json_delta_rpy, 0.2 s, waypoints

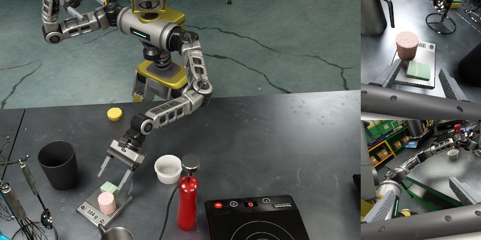R 284 -87 1352, -5 94 -34, 99 0 -14, 110. L 713 393 1077, 80 0 -59, 0 -100 0, 77. Camera 1143 988 2031, -58 -43 -70, -60 80 0

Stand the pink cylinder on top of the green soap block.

{"right": {"position": {"x": -0.1, "y": 0.1, "z": 0.0}}, "left": {"position": {"x": -6.8, "y": -0.6, "z": 20.2}, "rotation": {"roll": -0.2, "pitch": -3.5, "yaw": -4.5}}}
